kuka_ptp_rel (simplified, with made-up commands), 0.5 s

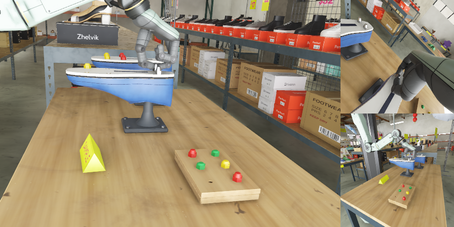R joints -72 10 105 7 -78 -10, 212 533 159, 0 0 -100, 13 99 0, 3, tips 22 40 128, 25 71 131, 8 53 84, -13 49 75. Torso joints 721. Base. Camera 932 64 297, -77 56 -29, 57 82 6

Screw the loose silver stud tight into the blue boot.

PTP_REL {A1 -10.35, A2 1.01, A3 -1.26, A4 -27.31, A5 -6.81, A6 42.52}
GRIP(0.1)
SET_thumb({thumb_x 0.6, thumb_y 2.4, thumb_z -0.8})
SET_index({index_x 0.7, index_y -2.2, index_z -0.9})
SET_middle({middle_x 0.0, middle_y 0.1, middle_z -2.5})
SET_ring({ring_x 0.0, ring_y 1.3, ring_z -2.8})
